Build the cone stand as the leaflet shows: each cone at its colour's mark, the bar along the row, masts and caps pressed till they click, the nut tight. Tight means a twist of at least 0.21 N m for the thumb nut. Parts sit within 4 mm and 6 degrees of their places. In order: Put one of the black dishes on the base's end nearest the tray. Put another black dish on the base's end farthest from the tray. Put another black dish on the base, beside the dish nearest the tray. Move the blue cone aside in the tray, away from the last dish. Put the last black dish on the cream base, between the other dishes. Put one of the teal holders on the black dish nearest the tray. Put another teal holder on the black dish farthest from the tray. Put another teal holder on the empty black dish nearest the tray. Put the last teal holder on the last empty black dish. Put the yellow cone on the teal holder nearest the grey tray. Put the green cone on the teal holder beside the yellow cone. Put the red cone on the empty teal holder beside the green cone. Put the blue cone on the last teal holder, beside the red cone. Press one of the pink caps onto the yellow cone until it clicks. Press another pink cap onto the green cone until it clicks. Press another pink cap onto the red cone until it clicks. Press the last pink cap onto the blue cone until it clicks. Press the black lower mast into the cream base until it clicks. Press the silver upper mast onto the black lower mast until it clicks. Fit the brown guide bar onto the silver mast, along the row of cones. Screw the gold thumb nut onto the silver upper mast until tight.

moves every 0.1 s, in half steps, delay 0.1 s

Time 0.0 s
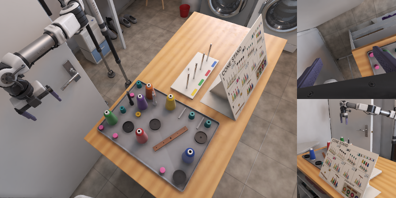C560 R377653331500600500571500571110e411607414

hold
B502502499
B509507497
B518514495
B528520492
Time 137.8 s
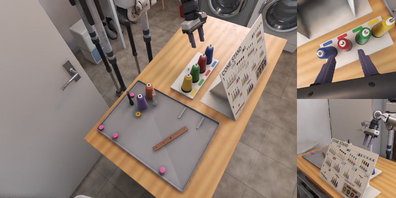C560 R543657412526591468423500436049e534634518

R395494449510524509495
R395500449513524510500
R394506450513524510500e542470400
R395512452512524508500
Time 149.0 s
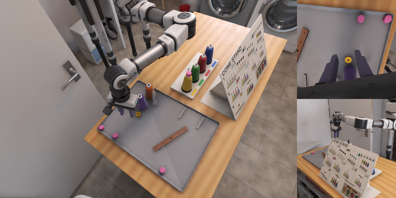C560 R456673328495599488406499533037e524620401

R421556449496534501500e441540448
R429562452496530501500
R445566465496522501500
R465564477497514503500
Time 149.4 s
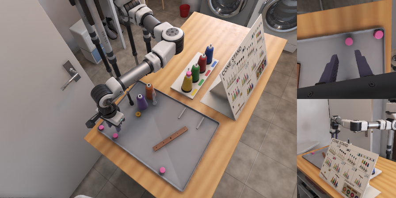C560 R440685318491599487416499554037e512628390

R485552489
R495536497498502501500
R499518498
R500506500
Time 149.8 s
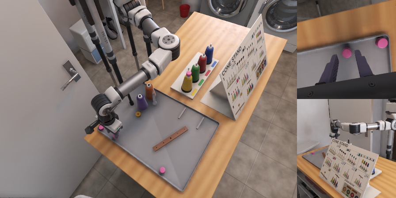C560 R437695316489598486418499558037e508633387

hold
hold
R501510502
R501520502
R500532500
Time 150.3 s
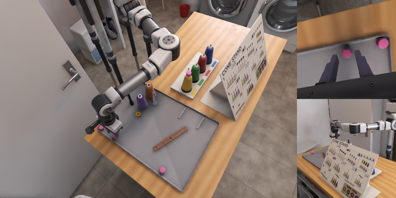C560 R437695316489598486418499557037e508634387

R502536499
R500532500
R500520500500500500464
R500512500
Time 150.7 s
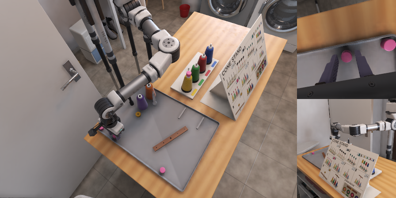C560 R437702316489598486418499557037e508637387

hold
hold
R500500500
hold
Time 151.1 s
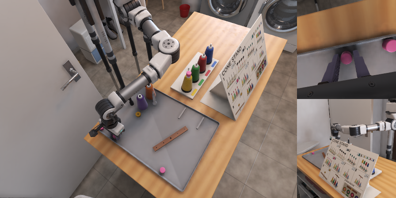C560 R437704316489598486418499557023e508638387

hold
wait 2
R500488500
R501472502
R511448507
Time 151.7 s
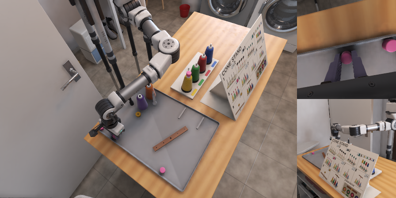C560 R437703316489598486418499557023e508638387

R520428515500498500500
R537418526500496500500
R550418539500496500500
R564426546500494500500
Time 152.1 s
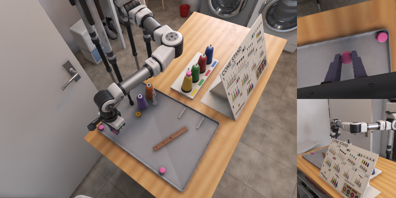C560 R441690319490598485417500556023e513631390

R569432552502494499500
R574442555503492500500
R577448555503492500500
R579452557500492500500e560488570
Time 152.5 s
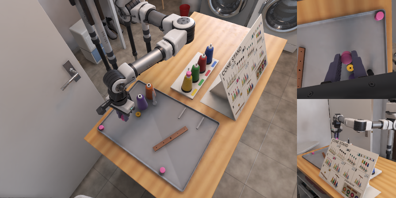C560 R455675329490598485415500553023e525623401

R581456560502494499500e557488575
R582460562502492499500
R584464560503492500500
R584466560501492502500
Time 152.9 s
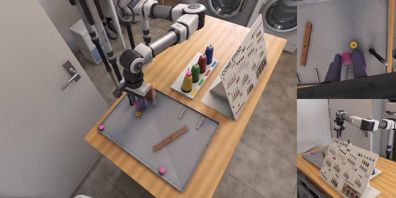C560 R471666341491598484412500548023e537620417

R585470562500492500500
R586472563502492499500
R586474563502492499500
R586476563500492500500
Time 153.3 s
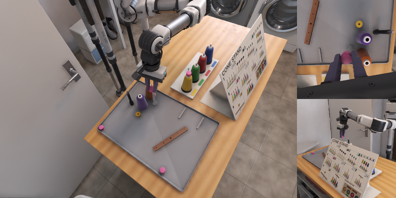C560 R486660353492598484410500543023e546618436

R586480563500492500500e521512591
R586482563503492500500
R586486563503492500500
R588490565502490499500
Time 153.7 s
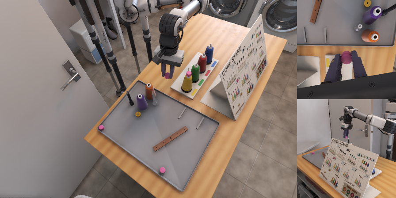C560 R504655366493598483408500538023e550620455

R589492564500490500500
R589498564500492500500
R586506563500492500500
R581514560502492499500
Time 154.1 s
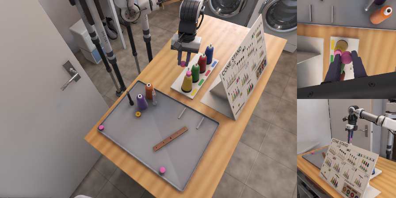C560 R523653379494598483405499532023e551623474

R573522554502492499500
R554534541
R535544526500496500500
R517542512
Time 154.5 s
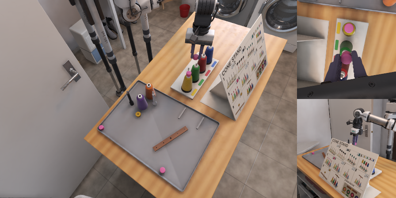C560 R539657391495598483404500527023e549628487

R507532505
R500518500
hold
hold
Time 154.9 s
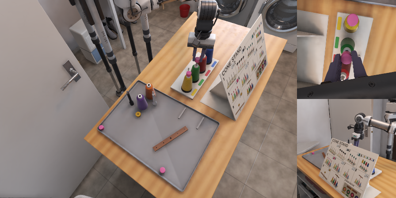C560 R542664393495598483403500526023e548632490

hold
R500504500
R500508500
R500512500
R500514500
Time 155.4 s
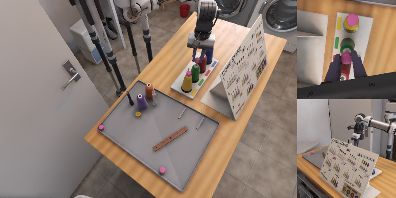C560 R542665393495598483403500526023e548632490

R500514500
R500516500
R500518500e499514498
R500520500e503518497
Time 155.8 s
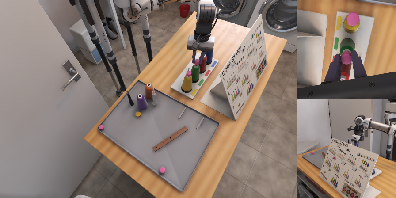C560 R542668393495598483403500526023e548634490

R500520500
R500518500
R500518500
R500516500
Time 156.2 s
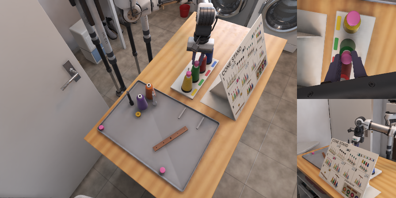C560 R542670393495598482403500526023e548637491

R500506500503500500500
R500496500
R500494500
hold
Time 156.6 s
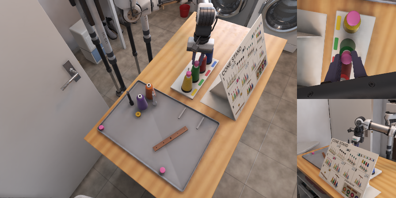C560 R542670393495598483403500526023e548636490

hold
R500494500500500500511
hold
hold
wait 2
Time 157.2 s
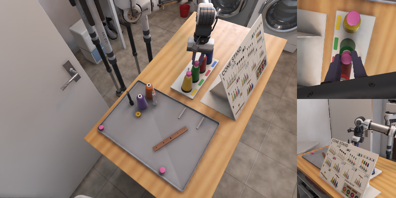C560 R542670393495598483403500526030e548636490

hold
hold
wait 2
R500488500
R499474496
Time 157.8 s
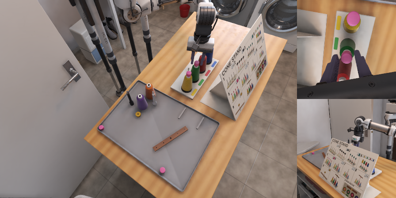C560 R542670393495598483403500526034e548635490

R493460482498502501500
R485454466497504500500
R476458442496506501500
R468468420494506502500
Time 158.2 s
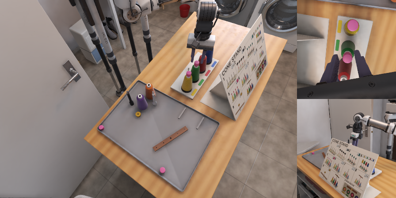C560 R541662390495598482404500527034e549631486

R462480404493508504500
R458490400491508502500
R457498398491508502500
R456504396490508503500
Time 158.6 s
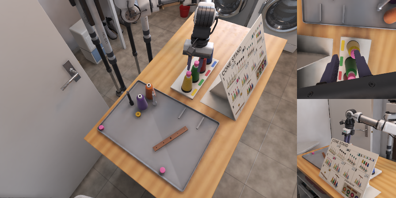C560 R534658374492597479405499532034e552628469

R457508395490508503500
R458510397490508503500
R458514397490510503500
R457516398490510503500
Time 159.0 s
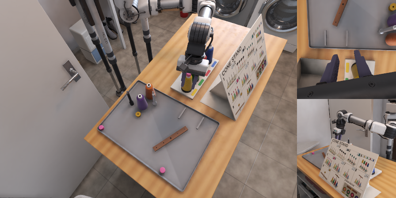C560 R525659353489596474407499537034e551628451

R457520398491508502500
R458522400491508502503e473522414
R458524400491508505500e469522419
R458526400491508505500e464522418
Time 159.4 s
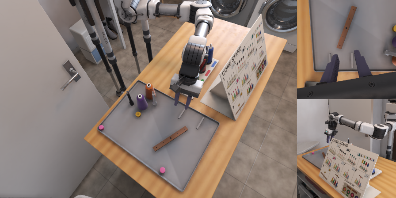C560 R516662332485594469410500543034e546630432

R460528398490508503500e459518420
R458532400490508503500
R461536403491508505500
R461538403493508504500
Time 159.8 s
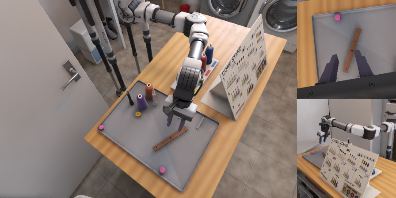C560 R506668308479591465413499549037e538634416

R462542404493508504500
R462546407491508502500
R464554413491506502500
R468558420493506504500
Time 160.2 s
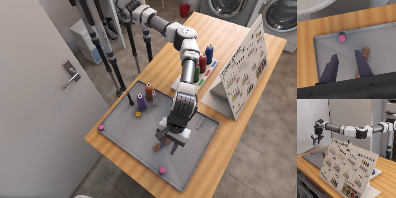C560 R498677289474589462416499555037e525638400

R476564437494504502500
R485562457494502502500
R493552480
R499538493
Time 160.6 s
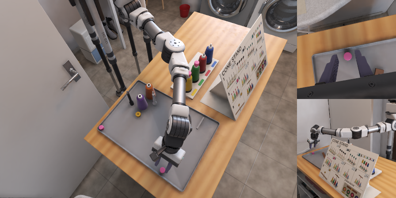C560 R492689275471587460418499557037e512643390

R503520500
R503508500
hold
hold
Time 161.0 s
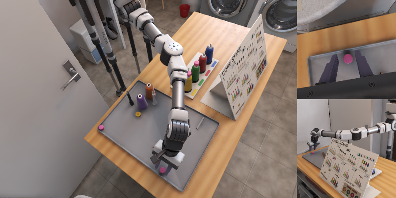C560 R492694275471586459418500557037e511645389

R500508500
R500518500
R500532500
R500536500
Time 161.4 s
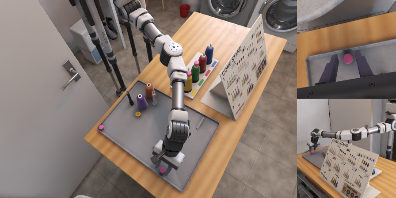C560 R492697275471586459418500557037e510646389

R500532500
R500522500500502500463
R500510500
R500504500
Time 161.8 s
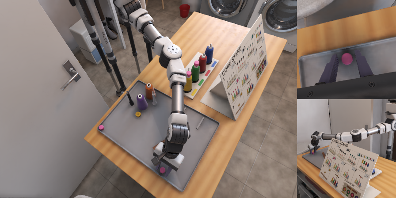C560 R492702275471586459418500558037e510649389

hold
hold
hold
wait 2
R498488501
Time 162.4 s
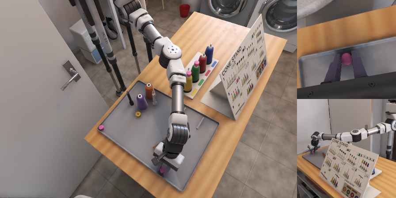C560 R492703275471586459419500558023e509649389

R501474504
R508454516500498500500
R517440533
R526434554500496500500
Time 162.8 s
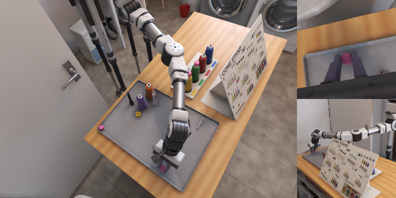C560 R493696277471586459418500557023e512647391

R532436570
R536440582501496502500
R539446587501496502500
R541450590501496502500
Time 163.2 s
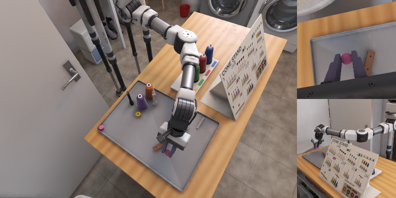C560 R500683291472586458416500555023e527643403

R543454592501496502500e559492581
R543458592501494502500e552498582
R544462594
R544464594502496499500
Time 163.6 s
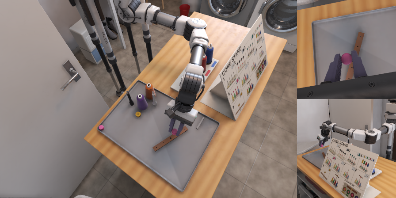C560 R508674310474586456414500551023e540642420

R544464596503496500500
R544466596501494502500
R545468595501494502500
R544470596500496500500
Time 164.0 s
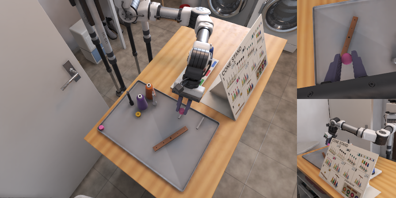C560 R516667327475586456413500549023e548640439

R544472596500496500500
R545472598501494502500
R546474597501494502500
R545476598501496502500
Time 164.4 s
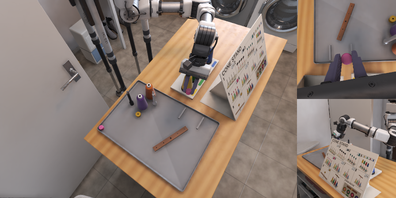C560 R525661347477586455411500545023e552640458

R545480598500496500500e495514588
R546480599502494499500
R546482599503494500500
R546484599501494502500
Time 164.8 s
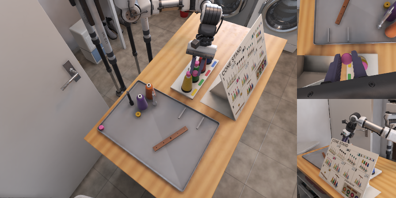C560 R536656370480586454409501541023e551642477

R546488599
R549494600500496500500
R546498597500494500500
R543508592
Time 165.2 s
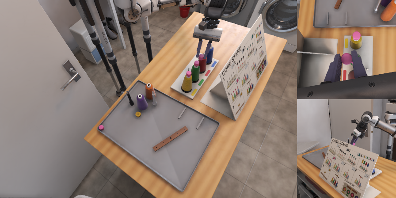C560 R544654388481586453408500538023e546645495

R538518583501496502500
R528530562501496502500
R519538542
R509538521
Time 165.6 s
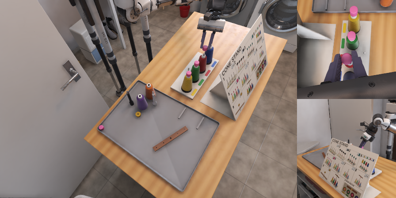C560 R552658406482586452406500535023e539650509

R504532507502500499500
R501518502
R500506500
hold
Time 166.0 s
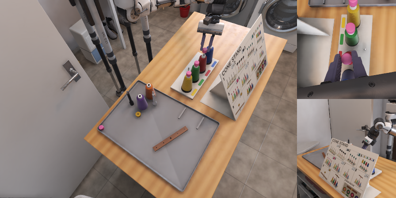C560 R553664407482586453406500535023e536654511

hold
R502504499
R502508499
R500512500
R500514500
R500514500
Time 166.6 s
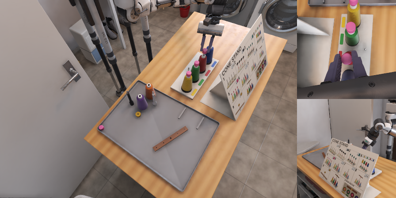C560 R553665407482586453406500535023e536655511

R500516500
R500518500
R500520500
R500520500
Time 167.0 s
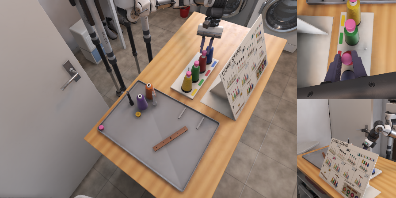C560 R553668407482586453406500535023e535657512

R500520500
R500520500
hold
R500508500
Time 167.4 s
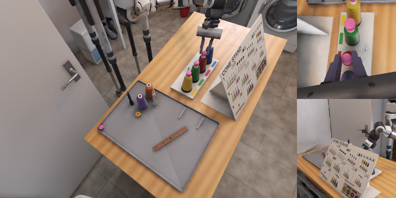C560 R553669407483586451406501535023e535658512

R500498500
R500496500
hold
hold
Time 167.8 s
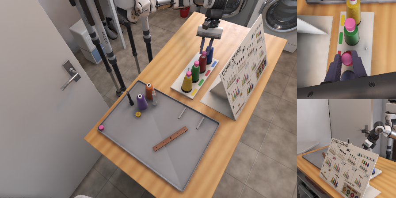C560 R553669407482586453406500535023e535657512

R500496500498498501511
hold
R500496500500500500500
hold
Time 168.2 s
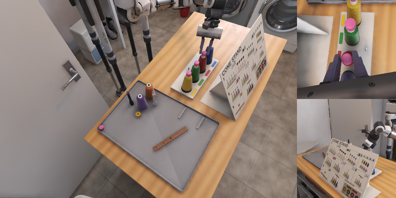C560 R553669407483586452406500534025e535657512

hold
hold
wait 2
R500488500
R496474498
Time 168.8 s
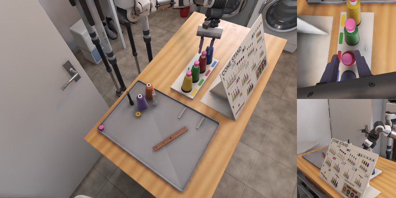C560 R553669407483586452406500535034e535657512

R481460490502500499500
R464456478504500499500
R441460463506500498500
R421470451509500498500
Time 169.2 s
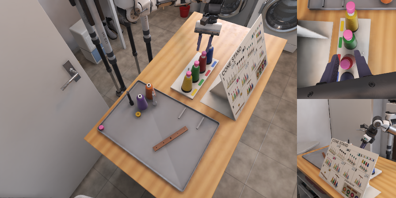C560 R548660404483587454406500534034e538652510

R408480446510500497500
R404488444510500497500
R403496443510500497500
R403500443509500498500
